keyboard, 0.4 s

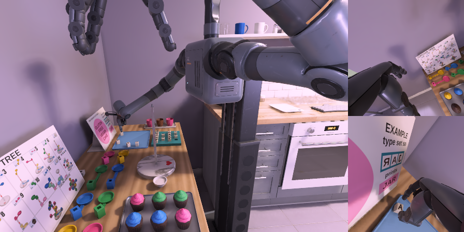R -407 492 1224, 0 100 0, -24 0 97, 17, tips 17 23 123, 26 69 125, 6 44 75, -13 40 67. L -64 -22 281, 0 100 0, 97 0 23, 96, tips 17 13 122, 29 -106 123, 6 -107 125, -18 -107 121. Base. Camera 549, -1 31 95, 100 3 0

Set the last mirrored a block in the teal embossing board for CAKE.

R> a1 f1 e1
